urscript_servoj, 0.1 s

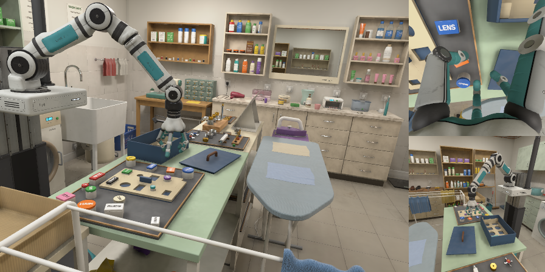R joints -20 50 89 4 40 -13, 616 218 109, 0 5 -100, 87 49 2, 61, tips 0 -38 147, 113 -37 129, 22 31 147, -23 31 146, -113 -36 129. Torso joints 835. Base. Camera 1086 -906 519, -27 92 -27, 95 30 7
servoj([-0.3520, 0.8682, 1.5548, 0.0777, 0.7010, -0.2193])
rq_move(157)
set_thumb([0.000, -0.038, 0.147])
set_index([0.113, -0.037, 0.129])
set_middle([0.022, 0.031, 0.147])
set_ring([-0.023, 0.031, 0.146])
set_little([-0.113, -0.036, 0.129])
set_torso([0.835])
set_base([0.000, 0.000, 0.0000])

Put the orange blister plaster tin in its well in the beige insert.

servoj([-0.2975, 0.9201, 1.5248, 0.0247, 0.6907, -0.0855])
set_thumb([0.000, -0.039, 0.147])
set_index([0.113, -0.036, 0.129])
set_little([-0.112, -0.036, 0.130])
set_base([0.000, 0.000, -0.0001])
